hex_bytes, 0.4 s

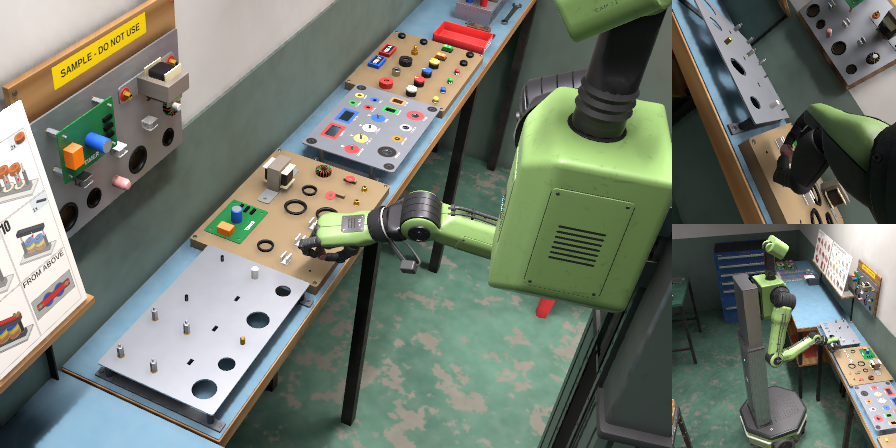R 47 983 1104, -34 88 35, -94 -32 -10, 4, tips 18 32 106, 18 59 108, 7 44 64, -10 42 57. Base. Camera 1011, 5 63 77, 100 -8 0

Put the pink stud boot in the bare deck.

74E8A27D582591A9C5FFF80080080080080080080080D7F980080F7EE800800800
